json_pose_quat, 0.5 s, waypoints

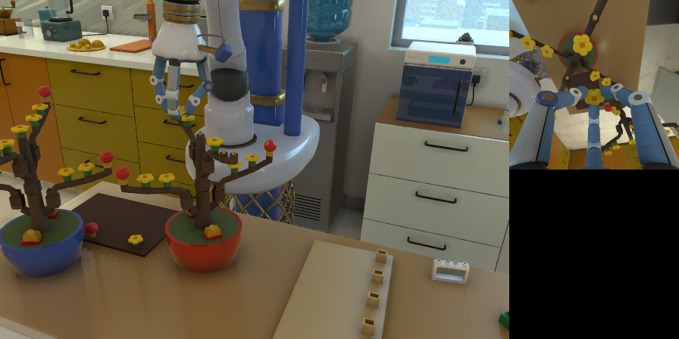R 531 131 336, 4 -9 -100, 76 -64 8, 23, tips 0 -19 145, 17 9 145, -17 10 145. Base. Camera 1198 559 585, -84 -35 -42, -39 92 1
{"arm": {"position": [0.531, 0.131, 0.336], "rotation": [0.048, 0.905, 0.422, -0.003], "gripper": 0.023, "thumb": [0.000, -0.019, 0.145], "index": [0.017, 0.009, 0.145], "middle": [-0.017, 0.010, 0.145]}, "base": [0.000, 0.000, 0.000]}

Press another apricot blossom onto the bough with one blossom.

{"arm": {"position": [0.549, 0.228, 0.326], "rotation": [0.048, 0.901, 0.430, -0.002], "gripper": 0.008, "thumb": [0.000, 0.002, 0.134], "index": [-0.010, -0.006, 0.127], "middle": [0.011, -0.006, 0.127]}}
